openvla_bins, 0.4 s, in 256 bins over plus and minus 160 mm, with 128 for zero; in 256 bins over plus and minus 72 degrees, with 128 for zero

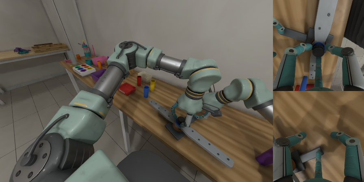R 341 98 547, -24 44 86, 79 60 -9, 76, tips 0 -46 147, 40 23 147, -40 23 146. L 214 135 444, 0 80 60, -21 59 -78, 41, tips 0 28 146, 25 -14 146, -25 -14 147. Base. Camera 1314, 0 -80 -60

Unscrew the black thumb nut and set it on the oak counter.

128 128 128 128 128 128 151 128 128 128 128 128 128 128 128 128 128 128 128 128 129 129 74 128 128 128 128 128 128 128 128 128 128 128 128
